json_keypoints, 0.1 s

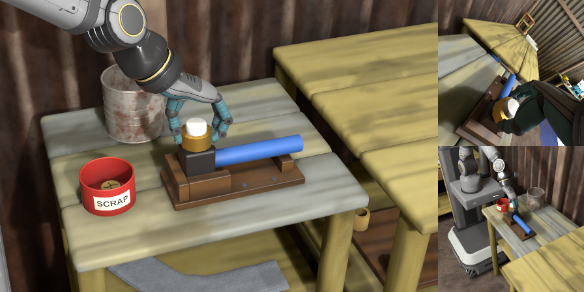R 468 59 99, -1 1 -100, 99 -16 -1, 37, tips 10 14 104, 20 64 105, 6 64 105. Base. Camera 214 -709 666, 29 76 -59, 94 -35 1
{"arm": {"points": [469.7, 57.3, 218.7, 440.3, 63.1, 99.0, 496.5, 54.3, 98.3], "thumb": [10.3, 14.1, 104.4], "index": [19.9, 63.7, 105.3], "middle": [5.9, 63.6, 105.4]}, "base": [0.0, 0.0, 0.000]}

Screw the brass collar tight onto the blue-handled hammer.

{"arm": {"points": [470.7, 59.1, 219.4, 453.0, 70.2, 99.4, 488.2, 47.4, 99.5], "thumb": [18.6, 57.9, 84.4], "index": [18.0, 40.1, 98.1], "middle": [4.0, 40.2, 96.3]}, "base": [-0.1, 0.2, 0.000]}
